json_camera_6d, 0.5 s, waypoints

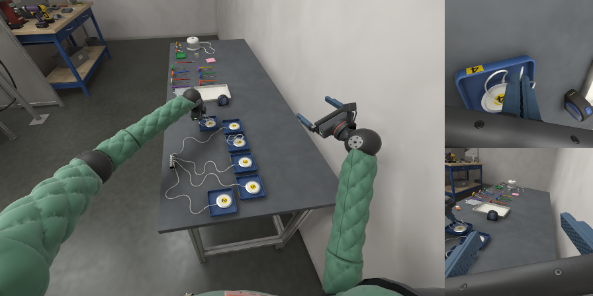R 338 -147 703, -35 -64 68, 86 -51 -4, 110. L -122 -175 1094, 10 29 95, 11 -95 28, 1. Camera 1588, 0 -67 -74
{"right": {"position": [0.338, -0.147, 0.703], "rotation": [-0.375, -0.572, -0.729, 0.857, -0.514, -0.038], "gripper": 0.110}, "left": {"position": [-0.122, -0.175, 1.094], "rotation": [-0.989, -0.076, 0.125, 0.109, -0.955, 0.276], "gripper": 0.001}}

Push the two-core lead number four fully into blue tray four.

{"right": {"position": [0.338, -0.147, 0.703], "rotation": [-0.376, -0.572, -0.729, 0.857, -0.514, -0.039], "gripper": 0.110}, "left": {"position": [-0.119, -0.163, 1.108], "rotation": [-0.994, -0.003, 0.105, 0.033, -0.959, 0.281], "gripper": 0.000}}
